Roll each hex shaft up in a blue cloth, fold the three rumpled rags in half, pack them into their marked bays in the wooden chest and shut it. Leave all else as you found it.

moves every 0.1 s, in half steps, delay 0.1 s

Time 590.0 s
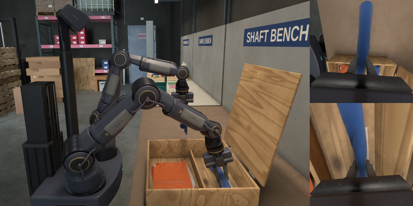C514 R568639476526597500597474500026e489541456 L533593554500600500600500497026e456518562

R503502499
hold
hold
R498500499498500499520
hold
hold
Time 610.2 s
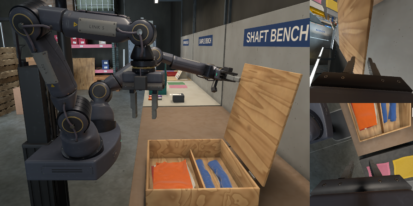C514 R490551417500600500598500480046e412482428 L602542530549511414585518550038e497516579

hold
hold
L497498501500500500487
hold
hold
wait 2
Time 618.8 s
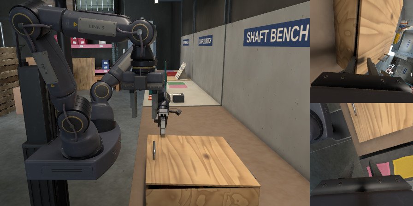C514 R489551417500600500598500480046e413482428 L507611531497564423503423436034e479504595

L498506508
L498508508501500498500
L497510510503500499500
L497512510
L498514513
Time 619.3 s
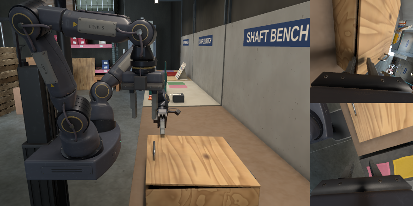C514 R489552416500600500598500480046e413482428 L507611531499563423501423437032e479504597

L498514513503500499500
L497516514
L497518514505498498500
L499518515
L498518517
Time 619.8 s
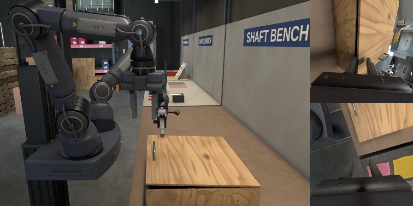C514 R489552416500600500598500480046e413482428 L507612532500562422499422438030e478505598

L499518520
L498518521
hold
hold
L499512515
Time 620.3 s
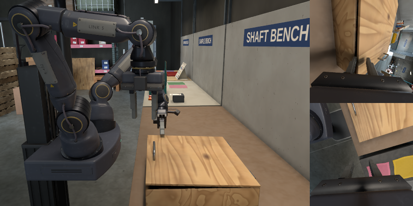C514 R489552416500600500598500480046e413482428 L507612532500561421499421439029e478506598

L498506508
L498502504
L497498501
L497496501
L498494499
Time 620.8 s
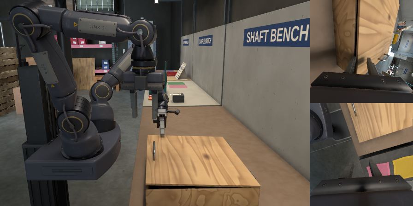C514 R490551417500600500598500480046e413482428 L507611531500564423500423436034e478504597

hold
L498494499
L497496501
L498496504
hold
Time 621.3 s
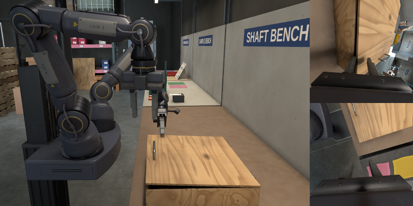C514 R490551417500600500598500480046e413482428 L507611532500565424500424435034e477503596

hold
hold
L497498501
L498498504
hold
L498500504
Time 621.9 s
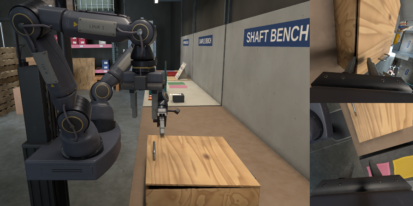C514 R489551417500600500598500480046e413482428 L507611532500565424500424435034e477503596

L498500504
L498502504
L498502504
L498502504
L498502504
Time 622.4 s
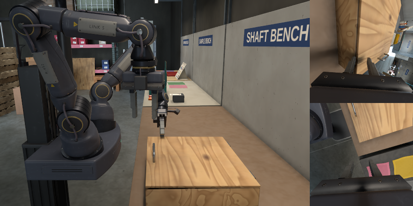C514 R490551417500600500598500480046e413482428 L507612533500565424500424435034e477504597

L497502501
L498506499
L499504502
L498504504
L498504504
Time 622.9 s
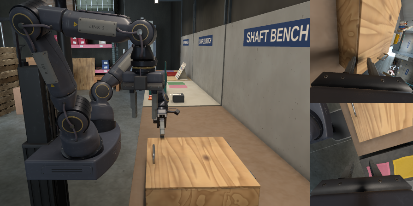C514 R489551417500600500598500480046e413482428 L507613534500564423500423436034e478504598

L498502504
L498502504
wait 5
L498500499
hold
hold
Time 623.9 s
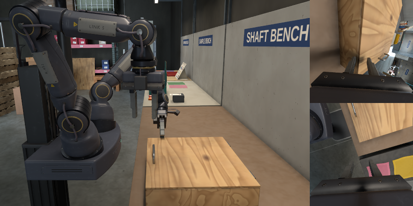C514 R489551417500600500598500480046e413482428 L507613534500564424500424436034e478505598

L498498499
hold
R497498501500500500534 L497498501500500500540
L499494506500500500540
L498488513500500500540e492488494
L499486520500500500540
L498484521500500500531
L499484524
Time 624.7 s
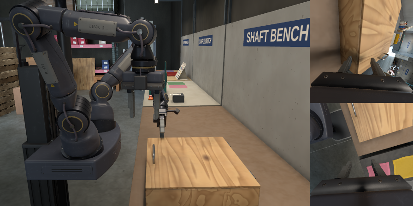C514 R489551417500600500598500480075e413482428 L507611537500564424500424436071e476503597

L500484527
L500484531
L499484533
L500482536
L501482538
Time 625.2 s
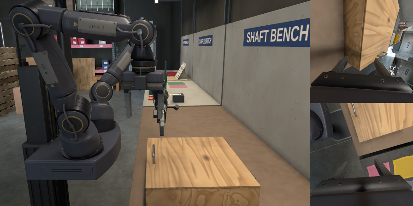C514 R489551417500600500598500480080e413482428 L507607545500565424500424435080e471500598

L500482545
L500480549
L499480554
L500480556
L499480558
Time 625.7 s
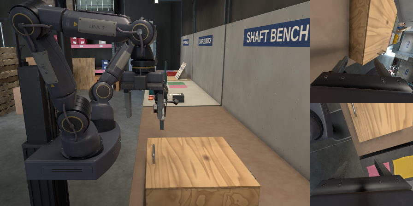C514 R489551417500600500598500480080e413482428 L507603557500565424501424435080e466497600

L499482555
L499488538
hold
hold
hold
